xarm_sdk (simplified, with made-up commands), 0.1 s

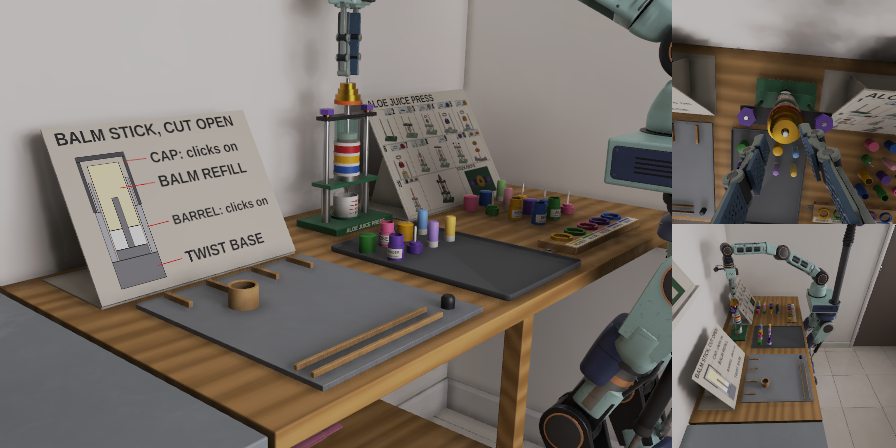R 656 207 348, 0 1 -100, 35 -94 -1, 41. Base. Camera -432 1429 441, 65 -71 -26, -74 -68 1
arm.set_servo_cartesian([655.9, 206.5, 348.4, -179.6, -0.2, 20.3])
arm.set_gripper_position(254)
base.move(0.0, 0.0, 0.0)

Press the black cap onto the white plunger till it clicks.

arm.set_servo_cartesian([633.2, 220.6, 367.1, -179.6, 0.0, 20.4])
base.move(-0.1, 0.0, 0.0)
